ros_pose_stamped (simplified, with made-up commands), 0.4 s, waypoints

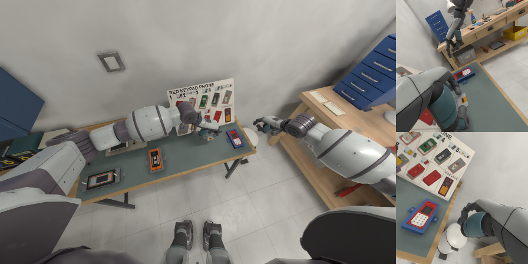R 561 -371 96, -1 0 -100, 98 18 -1, 0, tips 44 96 117, 40 136 149, 7 50 80. L 528 -55 82, -9 -4 -99, -38 92 0, 18, tips 24 -31 133, 25 -84 135, 8 -54 86. Base. Head 2 56. Camera 110 2 759, 56 2 -83, 3 -100 0
right_pose: {position: {x: 0.5609, y: -0.3714, z: 0.0959}, orientation: {x: -0.641, y: -0.768, z: 0.003, w: 0.004}}
right_gripper: {position: 0.0000}
right_thumb: {thumb_x: 0.0442, thumb_y: 0.0959, thumb_z: 0.1169}
right_index: {index_x: 0.0399, index_y: 0.1360, index_z: 0.1494}
right_middle: {middle_x: 0.0073, middle_y: 0.0497, middle_z: 0.0802}
left_pose: {position: {x: 0.5277, y: -0.0554, z: 0.0824}, orientation: {x: 0.194, y: -0.980, z: 0.010, w: 0.050}}
left_gripper: {position: 0.0175}
left_thumb: {thumb_x: 0.0245, thumb_y: -0.0311, thumb_z: 0.1334}
left_index: {index_x: 0.0255, index_y: -0.0835, index_z: 0.1352}
left_middle: {middle_x: 0.0084, middle_y: -0.0545, middle_z: 0.0856}
base: {forward: 0.0000, left: 0.0000, turn_left: 0.000}
head: {pan: 0.034, tilt: 0.977}

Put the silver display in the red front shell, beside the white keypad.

right_pose: {position: {x: 0.5612, y: -0.3713, z: 0.0962}, orientation: {x: -0.640, y: -0.768, z: 0.002, w: 0.004}}
right_gripper: {position: 0.0005}
right_thumb: {thumb_x: 0.0442, thumb_y: 0.0958, thumb_z: 0.1169}
right_index: {index_x: 0.0399, index_y: 0.1359, index_z: 0.1494}
right_middle: {middle_x: 0.0073, middle_y: 0.0497, middle_z: 0.0801}
left_pose: {position: {x: 0.5728, y: -0.1858, z: 0.0618}, orientation: {x: 0.188, y: -0.981, z: 0.010, w: 0.045}}
left_gripper: {position: 0.0151}
left_thumb: {thumb_x: 0.0243, thumb_y: -0.0323, thumb_z: 0.1325}
left_index: {index_x: 0.0259, index_y: -0.0811, index_z: 0.1343}
left_middle: {middle_x: 0.0084, middle_y: -0.0545, middle_z: 0.0855}
base: {forward: 0.0000, left: 0.0002, turn_left: 0.000}
head: {pan: 0.032, tilt: 0.977}
